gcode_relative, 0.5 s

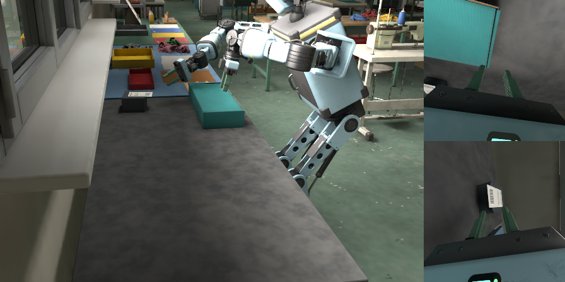R 724 -120 132, 86 33 -40, 40 6 91, 34. L 513 249 195, 24 0 -97, 2 100 1, 42. Base. Camera 893 1990 710, -17 -90 -40, -98 18 2

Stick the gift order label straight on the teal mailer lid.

T1 G91 G1 X28.3 Y13.9 Z-28.3 A-2.2 B-3.8 C6.1 S31.1
